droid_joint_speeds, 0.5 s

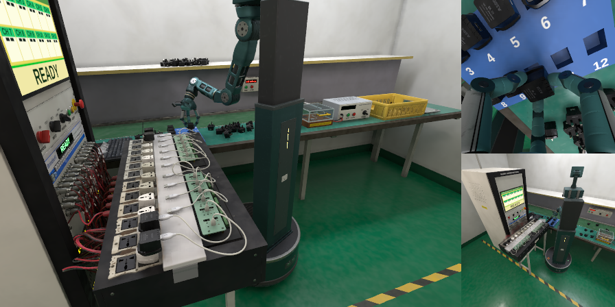R joints -9 15 92 43 -102 105, 443 134 90, -4 2 -100, 10 -99 -3, 36, tips 0 -27 152, 21 12 151, -24 14 152. Torso joints 721. Base. Camera -794 922 540, 68 -61 -41, -68 -74 -2

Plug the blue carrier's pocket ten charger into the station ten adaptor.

[-0.35, -0.28, 0.95, -0.31, -0.16, -0.73, 0.86, 0.000, 0.011, -0.008, -0.010, -0.006, -0.008, 0.010, -0.011, -0.012, 0.000, 0.000, 0.000, 0.000]
